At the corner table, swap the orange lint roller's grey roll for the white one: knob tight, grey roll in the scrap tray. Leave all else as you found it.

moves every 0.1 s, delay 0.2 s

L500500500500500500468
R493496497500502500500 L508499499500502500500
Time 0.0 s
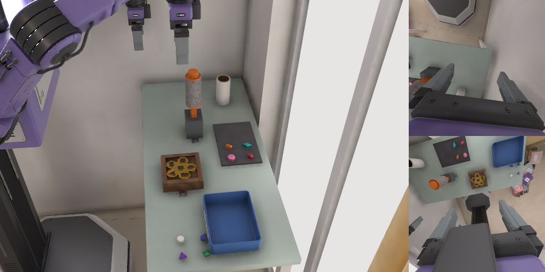C541 R491639484500600500511500401094e439592418 L450688579500600500489500599094e401579537

R483491493500505500500 L520497498500505500500
R467483485500511500500 L535494494500517500500
R453475478500519500500 L546491488500532500500
R445470473500524500500e471494460 L550490481500546500500
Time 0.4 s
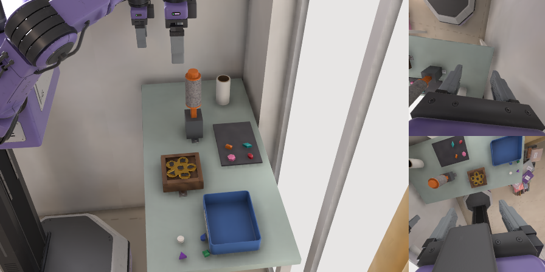C541 R486637482500600500505500400094e436590414 L456687579500600500496500600062e404579539

R442467470500526500500e476502457 L549489475500554500500
R450471471500523501500e484508461 L545490469500557500500
R461476475500517501500e489509470 L542490465500558499500e513505512
R476485484499510501500e494507483 L537491460500558499500
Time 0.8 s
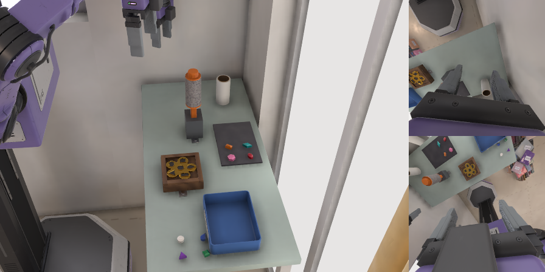C541 R466626471501600501475501403094e427590399 L474683571499600500556500583062e410581546

L533492457499558499500
R497498498 L528492454499559500500
L525493453499559500500
R500500500 L522493450500558500500
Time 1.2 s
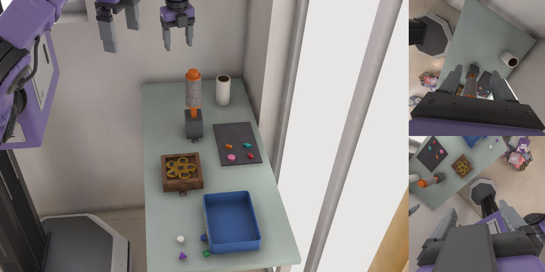C541 R460622467501600500467500406094e425591395 L486680556499600500597501524062e414583549

L518494448500558500500e515508502
L514494447500558500500e515509500
L511494446499558500500e515510499
L509495446499558500500e516511499
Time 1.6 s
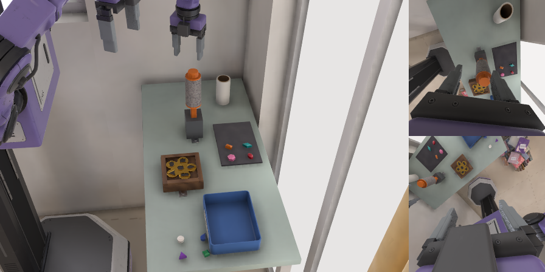C541 R460622467500600500467500406094e425591395 L494678538499600501588501452062e420586551

L507495446499558500500e517513498
L505496446499559500500e517514496
L503497445499559500500
L501497445499559500500
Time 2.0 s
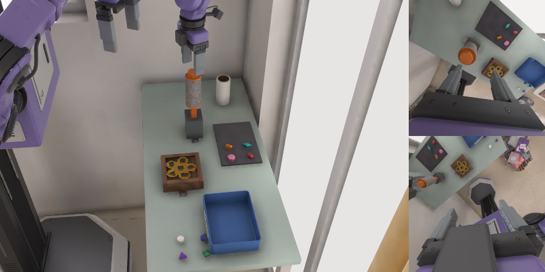C541 R460622467500600500467500406094e425591395 L497676518499600501533501405062e426591550

L499498445499558500500
L497498444499556500500
L495499443499552500500
L494500447499540500500
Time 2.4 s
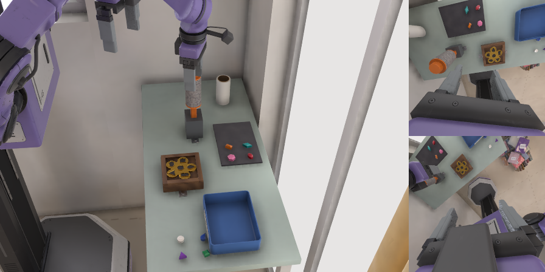C541 R460622467500600500467500406094e425591395 L497675498500600501461501408062e432598546

L493502456500525500500e511517481
L495503471500511500500e508513488
L497502486
hold
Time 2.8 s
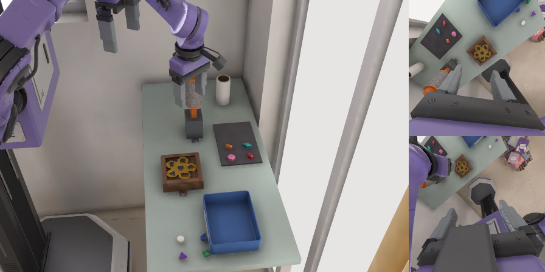C541 R460622467500600500467500406094e425591395 L495675481500600501429500430062e437604539

L500500500499500500500
hold
hold
hold
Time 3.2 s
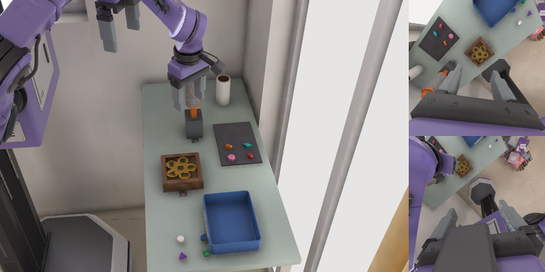C541 R460622467500600500467500406094e425591395 L495675480500600500428500430062e437605539

B501500496
B505500486
B511500471
B516499456
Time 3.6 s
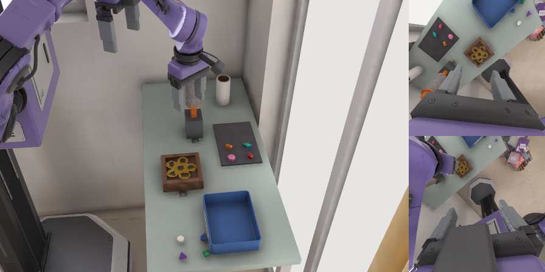C541 R460622466500600500466500406094e425591394 L495675479500600500428500431062e439605538

L502501497 B520499444
R501501497 B523499435
B526498428
B527498423
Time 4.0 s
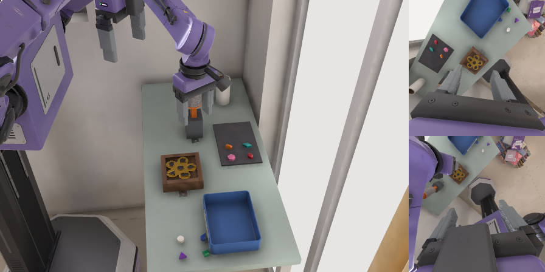C541 R464622453500600500452500412094e418591387 L501675460500600500418500443062e453605527

L499500499 B528498423
B527498427
B525498431
B522499439
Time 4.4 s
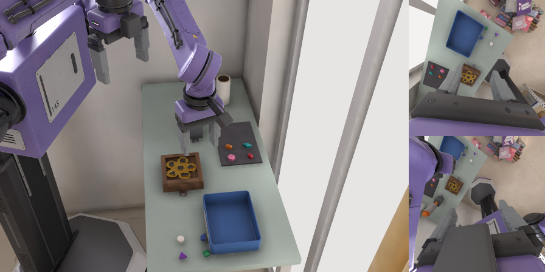C541 R466622432500600500434500425094e406591379 L503675431500600500407500462062e471605507

R499499501 L499499501 B518499450
B514499462
L500499502 B508499476
hold
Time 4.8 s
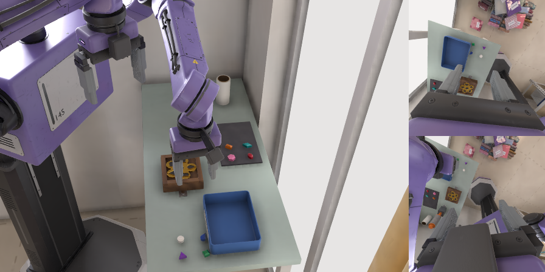C541 R464622418500600500423500436094e397591375 L500676411500600501403500477062e481605492

R500499503 L501499503 B500500504
L500499503 B498500515
B497499526
B496499536
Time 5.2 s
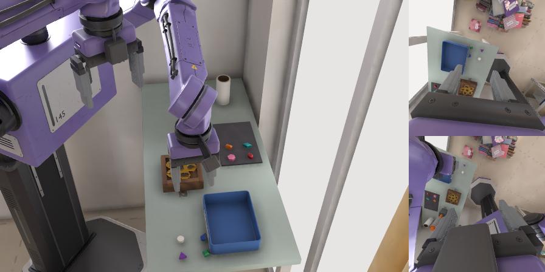C541 R464622418500600500423500436094e397591374 L501675412500600500403500477062e482605492

L501500501 B495499544
R501500501 B493499552
B492499560
L499499502 B492499566
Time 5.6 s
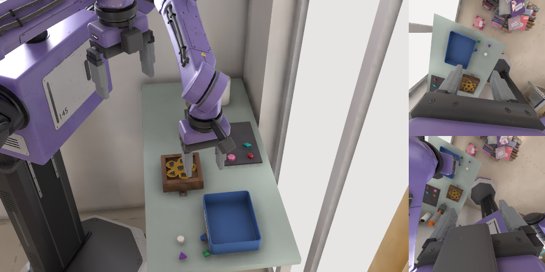C541 R470622428500600500431500427094e409591376 L507676426500600500406500465062e478605503

B492499572
L501500501 B491499577
B490499581
B490499583
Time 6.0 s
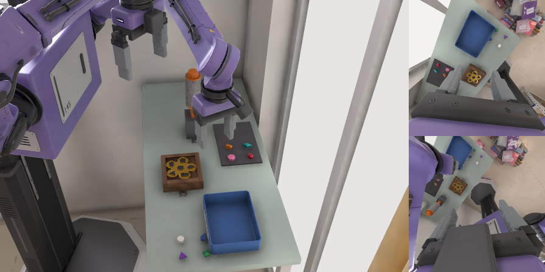C541 R477622446500600500448500415094e427591382 L513675451500600500415500447062e469604521

B490499583
R499500501 B490499583
B490499582
B491499580
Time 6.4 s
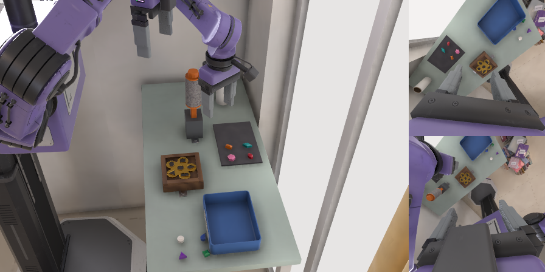C541 R479622467500600500470500405094e446591394 L513675482499600500431500428062e453605538

B492499576
B492499570
B492499564
B493499557
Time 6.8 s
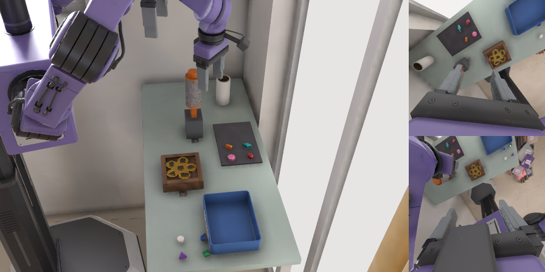C541 R477622488500600500492500400094e461591409 L507675509499600500449500414062e436605551

B495499549
L500500499 B496499540
R501500499 B497499531
B497499522
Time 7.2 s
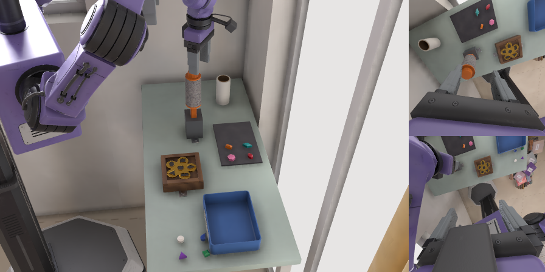C541 R473622500500600500507500400094e469591420 L499675526500600500462500408062e423605557

L500500498 B499499512
R500500498
hold
hold
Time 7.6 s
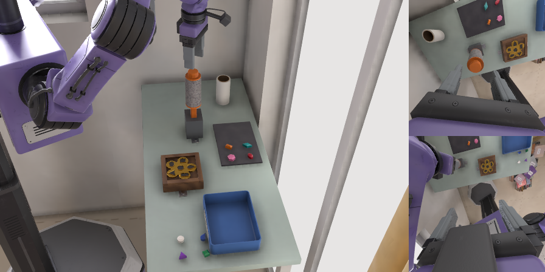C541 R471622503500600500511500401094e471591423 L497675530500600500465500406062e420605558

hold
hold
hold
hold
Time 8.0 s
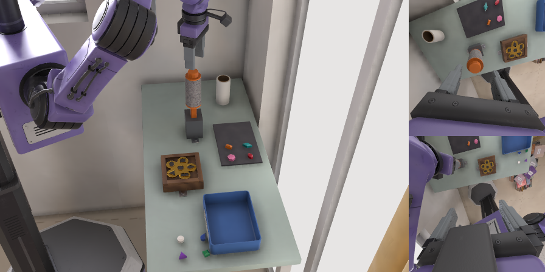C541 R472622503500600500511500401094e471591423 L497676530500600500466500406062e420605558

hold
L499507502500504500484 B500500500
L497514503500509500500e502506511
L496521504500515500500e504512517
L498524503500518500500e505515517
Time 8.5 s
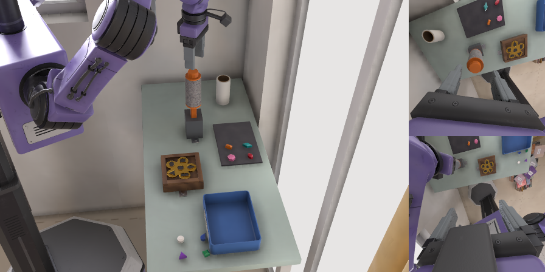C541 R472622503500600500511500401094e471591423 L497677530499600500463500407046e420605559

L499524502500517500500e505515512
L500521500500513500500e505514510
L499513500500508499500e503509507
Le501504505
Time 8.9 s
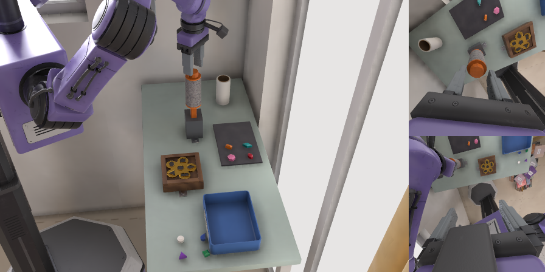C541 R472622503500600500511500401094e471591423 L496685531499600500445500417046e422611564

hold
hold
hold
L500500500500500501460
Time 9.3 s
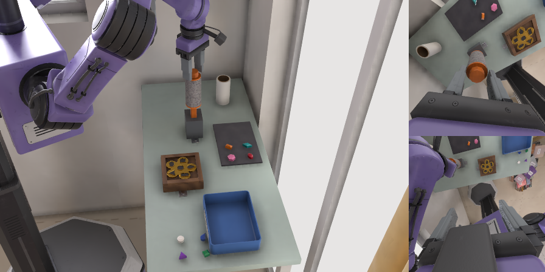C541 R472622503500600500511500401094e471591423 L496687531500600500441500419046e422612566

L500500500500500501460
L500500500500500500460
hold
L500500500500499500500
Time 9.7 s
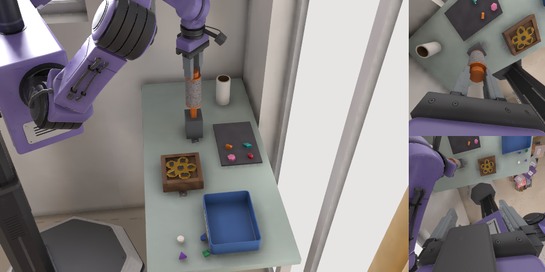C541 R472622503500600500511500401094e471591423 L496687531500600500441500419031e422612565

L500500500500495500500
L500500500500490500500
L500500500500483500500
L500500500500476500500
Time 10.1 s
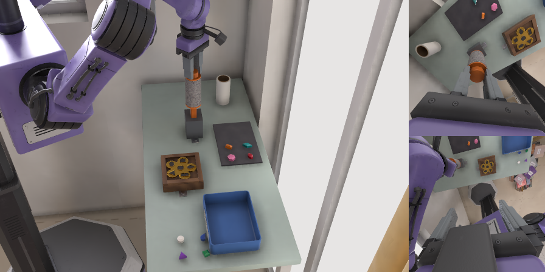C541 R472622503500600500511500401094e471591423 L496687531500600500444500417031e422611565

L500500500500466500500
L500500500500458500500
L500500500501448500500
L500500500501440500500
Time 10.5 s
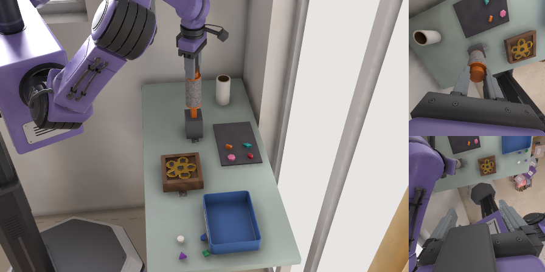C541 R472622503500600500511500401094e471591423 L496687531500600500474500403031e422609562

L500500500501435500500
L500500500500433500500
L500500500500433500500e498494487
L500500500501433500500e499497494
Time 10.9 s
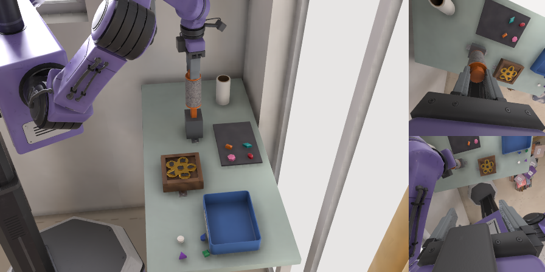C541 R472622503500600500511500401094e471591423 L496687531500600500546500411031e420604554

L500500500501434500500e500500499
L500500500501434500500e500500500
L500500500500433500500e500501501
L500500500500433500500e500500500
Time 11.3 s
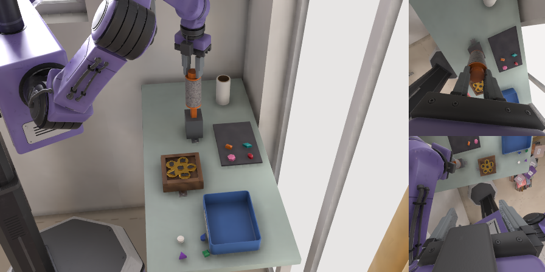C541 R472622503500600500511500401094e471591423 L496687531500600500597500475031e420604553

L500500500500433500500e500501500
L500500500500433500500e500500498
L500500500500433500500e500500499
L500500500500433500500e501500500
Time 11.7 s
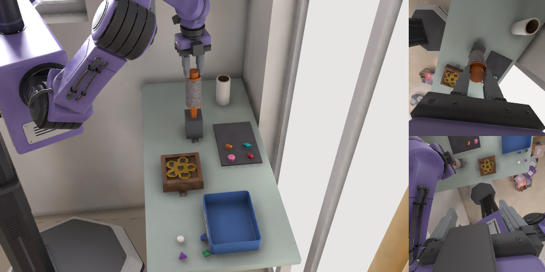C541 R472622503500600500511500401094e471591423 L496687531500600500584500555031e420604553

L500500500500434500500e501500501
L500500500500433500500e501500500
L500500500500433500500e500501500
L500500500500433500500e500500499
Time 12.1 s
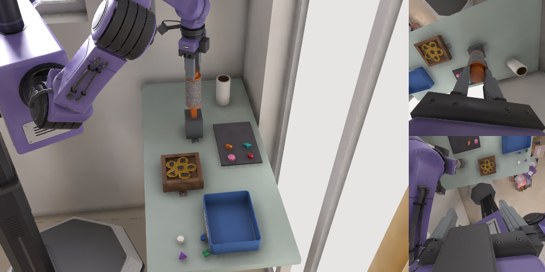C541 R472622503500600500511500401094e471591423 L496687531500600500515500599031e420603553

L500500500500433500500e500501501
L500500500500433500500e501501502
L500500500500433500500e500500500
L500500500500433500500e500500499
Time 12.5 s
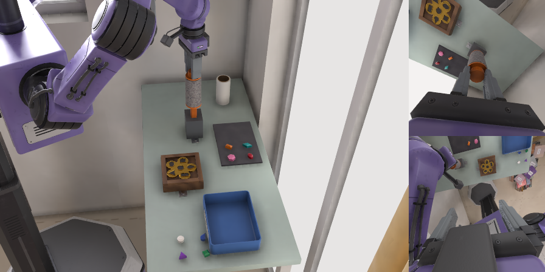C541 R472622503500600500511500401094e471591423 L496687531500600500437500577031e420604553

L500500500500433500500e500499498
L500500500500434500500e499498494
L500500500500434500500e499498495
L500500500500438500500e499499497
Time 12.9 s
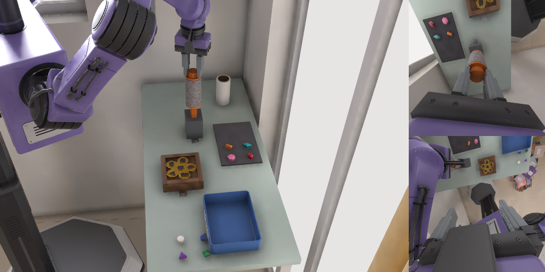C541 R472622503500600500511500401094e471591423 L496687531500600500400500505031e420603552

L500500500500457500500
L500500500500479500500
hold
hold
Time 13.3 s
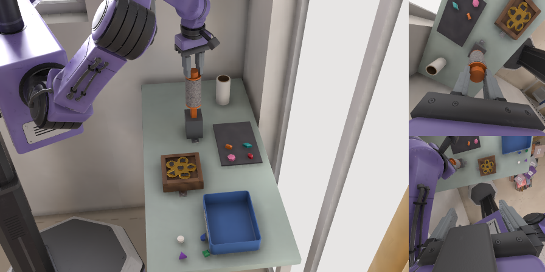C541 R472622503500600500511500401094e471591423 L496687531500600500419500442031e420603551

hold
L500501500500508500511
L500501500500518500500
L500500500500531500500e502505514
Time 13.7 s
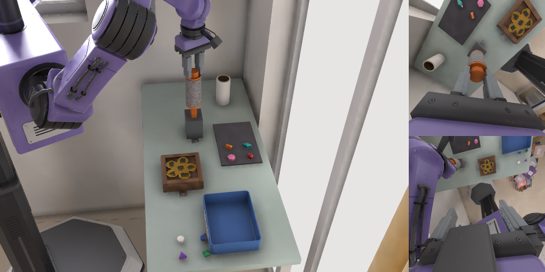C541 R472622503500600500511500401094e471591423 L496687531500600500420500440033e420603550

L500499500500541500500
L500500500500552500500
L500500500500560500500e503511521
L500500500500565500500
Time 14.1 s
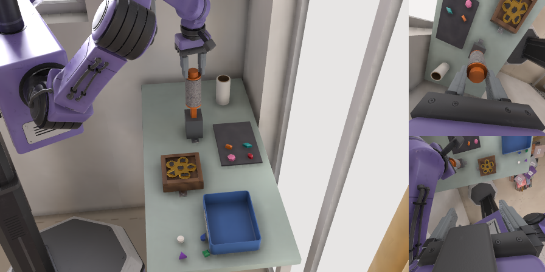C541 R472622503500600500511500401094e471591423 L496687531500600500403500477042e421605556

L500500501500566500500
L500500500500567501500e504517521
L499500500500567501500
L500500500500567501500
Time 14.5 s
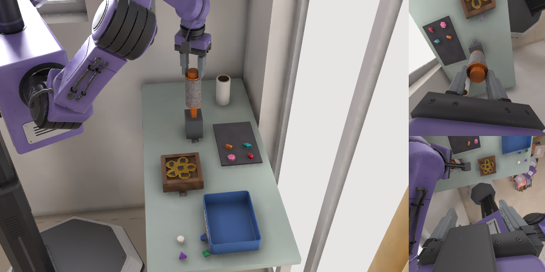C541 R472622503500600500511500401094e471591423 L496687531500600501416500554042e422610563

L500500500500566500500e504519517
L500500500500566500500
L500500500500566500500
L500500500500567501500e504521512
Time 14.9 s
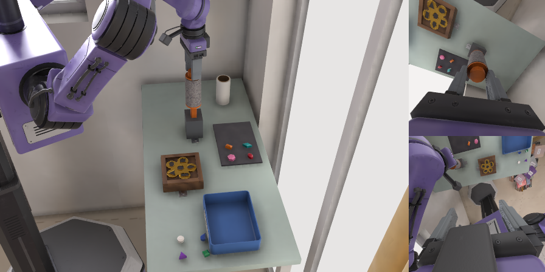C541 R472622503500600500511500401094e471591423 L496687531500600500484500599042e423617570

L500500500500567501500
L500500500500567500500e504523511
L500500501500566500500
L499501500500566500500e503522509
